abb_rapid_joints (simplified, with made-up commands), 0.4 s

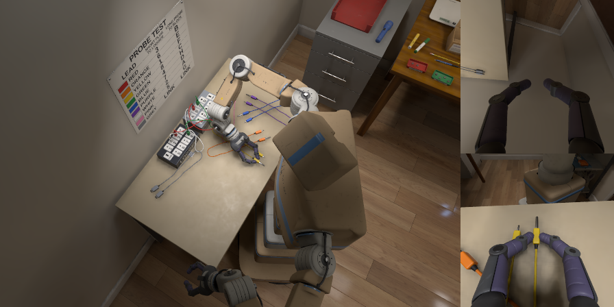R joints 89 43 -122 103 -54 44 94, 192 -209 13, -66 46 -59, 58 81 -1, 6, tips 0 -13 146, 0 10 146. L joints 117 70 -109 139 -63 -27 55, 428 320 165, 67 -12 -73, 17 99 -1, 20, tips 0 18 146, 0 -18 147. Torso joints 451. Base. Camera 257 422 1389, 3 -43 -90, -100 -4 -2
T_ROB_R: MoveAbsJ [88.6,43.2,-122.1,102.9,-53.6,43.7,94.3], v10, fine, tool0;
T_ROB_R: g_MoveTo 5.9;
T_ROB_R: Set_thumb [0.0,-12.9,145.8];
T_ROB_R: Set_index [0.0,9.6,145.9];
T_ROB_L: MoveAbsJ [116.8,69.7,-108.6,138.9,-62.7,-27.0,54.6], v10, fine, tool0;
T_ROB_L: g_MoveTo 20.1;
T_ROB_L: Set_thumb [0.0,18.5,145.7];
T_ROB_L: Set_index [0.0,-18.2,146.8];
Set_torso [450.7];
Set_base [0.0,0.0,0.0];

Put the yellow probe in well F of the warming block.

T_ROB_R: MoveAbsJ [90.4,44.4,-121.3,104.7,-54.9,44.5,95.1], v20, fine, tool0;
T_ROB_R: g_MoveTo 0.0;
T_ROB_R: Set_thumb [0.0,12.4,132.2];
T_ROB_R: Set_index [0.0,-23.8,124.4];
T_ROB_L: MoveAbsJ [116.9,69.7,-108.6,139.0,-62.7,-26.9,54.6], v10, fine, tool0;
T_ROB_L: g_MoveTo 19.7;
T_ROB_L: Set_thumb [0.0,18.6,145.7];
T_ROB_L: Set_index [0.0,-18.1,146.9];
